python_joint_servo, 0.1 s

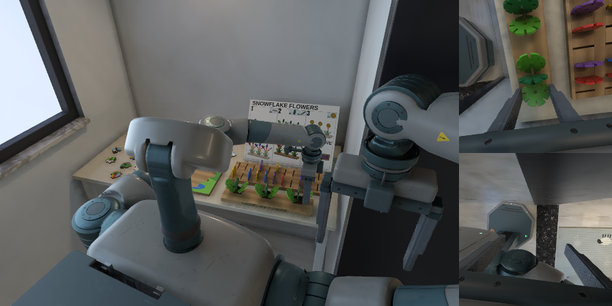R joints 6 123 59 139 -20 96 -110, 185 -278 421, 0 0 -100, 0 -100 0, 128. L joints 94 -2 -104 61 -79 79 160, 688 -86 71, 0 -1 -100, 99 15 0, 56. Torso joints 606. Base. Camera -216 -247 845, 74 40 -54, 44 -89 -5
right.servo_j([0.107, 2.143, 1.022, 2.426, -0.354, 1.669, -1.913])
right.gripper.move(0.128)
left.servo_j([1.646, -0.031, -1.816, 1.066, -1.383, 1.383, 2.789])
left.gripper.move(0.056)
torso.move(0.606)
base.move(0.000, 0.000, 0.000)

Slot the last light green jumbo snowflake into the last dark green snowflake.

right.servo_j([0.105, 2.145, 1.022, 2.425, -0.356, 1.667, -1.914])
left.servo_j([1.635, -0.011, -1.825, 1.089, -1.392, 1.372, 2.793])
left.gripper.move(0.046)
base.move(0.000, 0.000, -0.001)
